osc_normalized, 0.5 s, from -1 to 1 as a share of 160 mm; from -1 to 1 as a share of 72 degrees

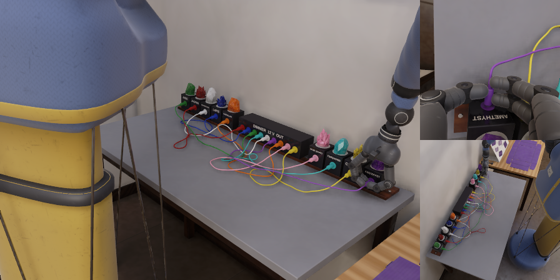R 468 -728 41, 5 20 -98, 42 88 20, 2, tips 0 -14 158, 15 8 160, -15 13 161. Base. Camera -837 -650 723, 86 30 -41, 34 -94 2

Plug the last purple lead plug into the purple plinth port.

[0.029, -0.013, 0.002, 0.000, 0.000, 0.000, 1.00, 0.000, 0.000, 0.000, 0.000, 0.000, 0.000, 0.000, 0.000, 0.000, -0.001, 0.000, -0.001]
